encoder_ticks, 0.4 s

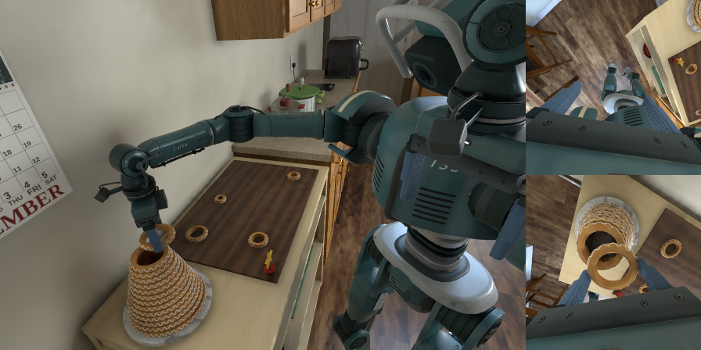R joints 92 36 -87 59 -90 95 31, 592 -290 238, -2 1 -100, -12 -99 0, 82. L joints 152 45 -99 120 -35 99 -104, 245 154 470, 0 0 -100, 0 -100 0, 110. Torso joints 496. Base. Camera 552 310 715, -33 -78 -53, -90 43 -7
3095,2453,1062,2722,1021,3134,2396,82,3777,2564,921,3415,1651,3177,865,110,496,0,0,2048

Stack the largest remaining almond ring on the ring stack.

3085,2361,1056,2579,1009,3112,2343,79,3777,2565,921,3415,1651,3177,865,110,496,0,0,2048
